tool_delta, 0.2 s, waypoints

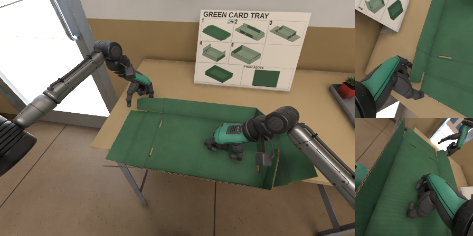R 133 484 276, 4 100 -2, -90 5 44, 25, tips 17 18 107, 17 73 106, 6 43 74, -10 40 66, -22 39 60. L -155 436 486, -20 97 -16, -76 -26 -60, 53, tips 15 0 124, 15 -93 126, 6 -44 74, -10 -40 66, -21 -39 60. Base. Head 10 40. Camera 1281, -2 74 67, 100 2 0

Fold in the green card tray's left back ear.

R501497516505501500507t500500500i498513507m499500500r499500500l500500500 L517523492500498509500t500500500i500500500m500501500r499500500l500500500 B500500500 E500500
